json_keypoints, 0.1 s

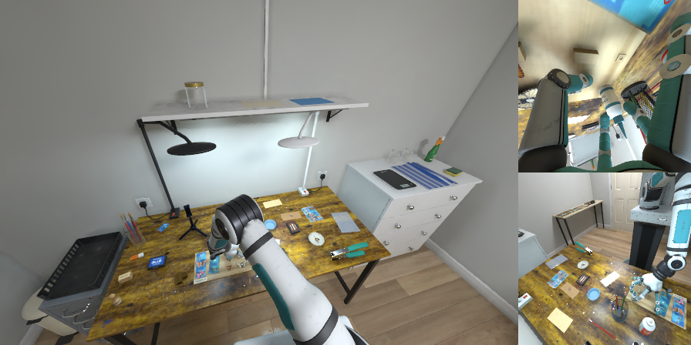R 628 190 46, 47 -33 -82, 67 -47 58, 67, tips 0 -42 147, 113 -37 129, 24 33 147, -24 34 147, -113 -36 130. Base. Camera 30 173 943, 82 -15 -56, -18 -98 0
{"arm": {"points": [571.6, 229.6, 143.9, 599.0, 210.2, 20.8, 656.9, 169.4, 70.6], "thumb": [0.0, -41.7, 146.7], "index": [112.5, -36.7, 129.2], "middle": [24.0, 33.5, 146.9], "ring": [-24.0, 33.5, 147.0], "little": [-112.5, -36.4, 129.5]}, "base": [0.0, 0.0, 0.000]}

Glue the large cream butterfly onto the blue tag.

{"arm": {"points": [571.1, 229.8, 143.8, 597.4, 211.2, 19.8, 657.6, 168.8, 71.6], "thumb": [0.0, -42.6, 146.7], "index": [111.9, -36.3, 129.6], "middle": [25.0, 34.9, 146.8], "ring": [-24.5, 34.2, 146.9], "little": [-113.3, -36.4, 128.7]}, "base": [0.0, 0.1, 0.000]}
